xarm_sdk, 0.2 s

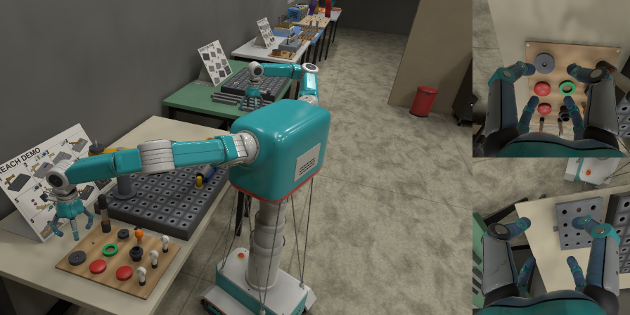R 395 -315 180, 0 1 -100, 54 84 1, 80, tips 0 -47 123, 47 0 123, 0 47 123, -47 0 123. L 294 749 78, 0 1 -100, 94 -35 0, 64, tips 0 38 123, 39 0 123, 0 -39 123, -39 0 124. Base. Camera -593 1094 868, 52 -69 -50, -77 -63 7
right.set_servo_cartesian([394.8, -315.0, 180.0, 179.6, 0.0, 147.2])
right.set_gripper_position(542)
right.move_thumb(0.0, -46.7, 123.3)
right.move_index(46.9, 0.0, 122.7)
right.move_middle(0.0, 47.1, 122.9)
right.move_ring(-47.2, 0.0, 123.0)
left.set_servo_cartesian([294.3, 749.4, 77.9, 179.9, -0.4, 69.8])
left.set_gripper_position(428)
left.move_thumb(0.0, 38.5, 123.4)
left.move_index(38.9, 0.0, 122.8)
left.move_middle(0.0, -38.5, 123.2)
left.move_ring(-38.8, 0.0, 123.6)
base.move(0.0, 0.0, 0.0)

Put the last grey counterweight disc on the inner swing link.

right.set_servo_cartesian([395.1, -315.1, 179.9, 179.6, 0.0, 147.2])
right.set_gripper_position(541)
right.move_index(47.4, 0.0, 122.6)
right.move_middle(0.0, 47.0, 122.8)
right.move_ring(-47.3, 0.0, 122.9)
left.set_servo_cartesian([284.7, 761.6, 50.2, 179.9, -0.5, 69.6])
left.set_gripper_position(434)
left.move_thumb(0.0, 38.6, 123.5)
left.move_index(39.0, 0.0, 122.7)
left.move_middle(0.0, -39.1, 123.3)
left.move_ring(-39.3, 0.0, 123.6)
